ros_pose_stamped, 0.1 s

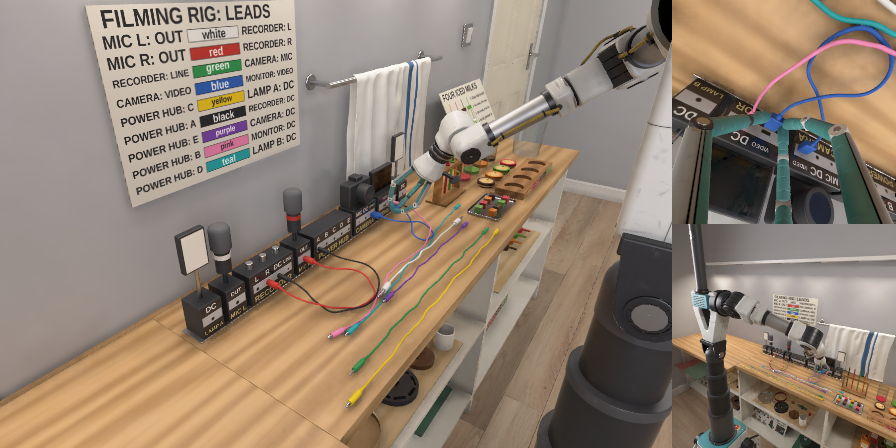R 593 -483 46, 52 5 -85, -3 100 4, 11, tips 0 -27 199, 3 2 199, -5 1 200. Base. Camera 48 555 600, 52 -72 -46, -81 -59 0
pose: {position: {x: 0.5925, y: -0.4831, z: 0.0464}, orientation: {x: -0.008, y: 0.962, z: 0.025, w: 0.272}}
gripper: {position: 0.0107}
thumb: {thumb_x: 0.0000, thumb_y: -0.0267, thumb_z: 0.1987}
index: {index_x: 0.0030, index_y: 0.0016, index_z: 0.1993}
middle: {middle_x: -0.0050, middle_y: 0.0015, middle_z: 0.1998}
base: {forward: 0.0000, left: 0.0000, turn_left: 0.000}

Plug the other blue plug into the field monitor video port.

pose: {position: {x: 0.5947, y: -0.4837, z: 0.0470}, orientation: {x: -0.008, y: 0.962, z: 0.025, w: 0.272}}
gripper: {position: 0.0170}
thumb: {thumb_x: 0.0000, thumb_y: -0.0164, thumb_z: 0.1964}
index: {index_x: -0.0122, index_y: -0.0073, index_z: 0.1923}
middle: {middle_x: 0.0120, middle_y: -0.0065, middle_z: 0.1919}
base: {forward: -0.0001, left: 0.0001, turn_left: 0.000}
